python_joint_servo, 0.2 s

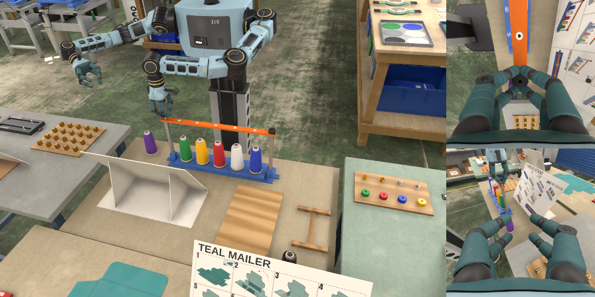R joints -40 61 51 83 134 -92 3, 364 -478 342, 43 81 -40, 88 -47 0, 28, tips 18 -22 131, 19 22 131, -19 22 131, -19 -22 131. L joints 74 -7 -76 70 -110 98 71, 442 -110 268, 0 0 -100, 100 -4 0, 0, tips 19 5 130, 19 -8 131, -19 -8 131, -19 5 131. Torso joints 832. Base. Camera 1393 500 968, -72 -27 -64, -30 95 -7
right.servo_j([-0.697, 1.070, 0.883, 1.454, 2.338, -1.600, 0.057])
right.gripper.move(0.028)
right.move_thumb(0.018, -0.022, 0.131)
right.move_index(0.019, 0.022, 0.131)
right.move_middle(-0.019, 0.022, 0.131)
right.move_ring(-0.019, -0.022, 0.131)
left.servo_j([1.296, -0.121, -1.335, 1.223, -1.919, 1.718, 1.245])
left.gripper.move(0.000)
left.move_thumb(0.019, 0.005, 0.130)
left.move_index(0.019, -0.008, 0.131)
left.move_middle(-0.019, -0.008, 0.131)
left.move_ring(-0.019, 0.005, 0.131)
torso.move(0.832)
base.move(0.000, 0.000, 0.000)

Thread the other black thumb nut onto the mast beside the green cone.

right.move_middle(-0.019, 0.023, 0.131)
right.move_ring(-0.019, -0.023, 0.131)
left.servo_j([1.289, -0.119, -1.341, 1.222, -1.924, 1.709, 1.244])
left.move_thumb(0.019, 0.001, 0.128)
left.move_index(0.019, -0.002, 0.128)
left.move_middle(-0.019, -0.002, 0.128)
left.move_ring(-0.019, 0.000, 0.128)
